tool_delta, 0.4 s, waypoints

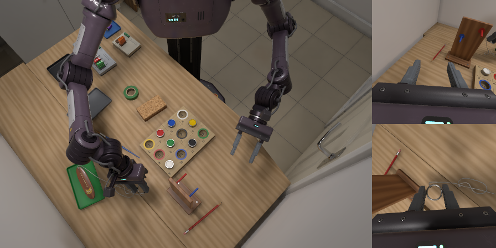R -169 930 157, 27 91 -32, -95 30 5, 34. L 171 886 258, -40 38 -84, -91 -5 41, 54. Base. Camera 1035, -2 92 39, 100 2 0

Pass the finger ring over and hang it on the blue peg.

R451465447547481502495 L528614510466484514500
